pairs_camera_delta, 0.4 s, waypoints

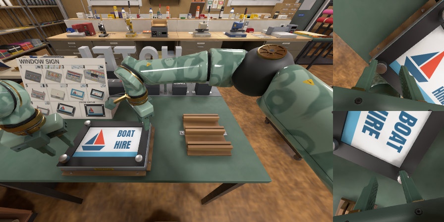R -93 50 450, 0 72 69, -63 -54 56, 42. L -355 124 375, -1 71 70, 81 -40 42, 42. Base. Head 0 44. Camera 450, 0 -72 -70

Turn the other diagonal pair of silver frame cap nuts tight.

R: position x=+0 y=-14 z=+23 rotation rx=+0.2 ry=-39.5 rz=-38.1 | L: position x=+0 y=+19 z=-8 rotation rx=+0.1 ry=-30.2 rz=-29.6 | base forward=+0 left=+0 turn_left=+0.0
